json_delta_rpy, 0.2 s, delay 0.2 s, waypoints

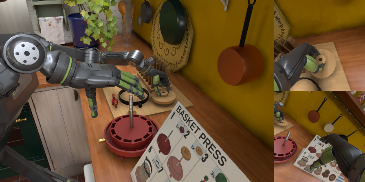R 478 -280 1223, 31 11 -94, 89 32 33, 96, tips 15 -12 123, 21 106 124, 4 106 125, -13 107 122, -28 104 102. L 676 178 970, 21 -37 -91, -86 -51 0, 19, tips 15 -23 124, 16 -71 125, 7 -44 67, -10 -40 59, -21 -40 54. Base. Camera 519 -701 1502, 2 86 -51, 100 -3 -1

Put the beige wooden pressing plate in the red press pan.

{"right": {"position": {"x": -1.2, "y": -0.5, "z": 0.6}, "rotation": {"roll": -0.2, "pitch": 0.1, "yaw": 0.1}}, "left": {"position": {"x": -29.4, "y": -51.1, "z": 80.8}, "rotation": {"roll": -0.3, "pitch": 0.3, "yaw": -0.4}, "grip": 0.05, "thumb": {"thumb_x": 1.9, "thumb_y": -19.9, "thumb_z": -5.7}, "index": {"index_x": 2.4, "index_y": 20.8, "index_z": -6.0}, "middle": {"middle_x": 0.0, "middle_y": 0.0, "middle_z": -4.0}, "ring": {"ring_x": -0.1, "ring_y": -0.6, "ring_z": -1.8}, "little": {"little_x": 0.0, "little_y": -0.5, "little_z": -2.2}}, "base": {"forward": 0.1, "left": -0.1, "turn_left": 0.0}}
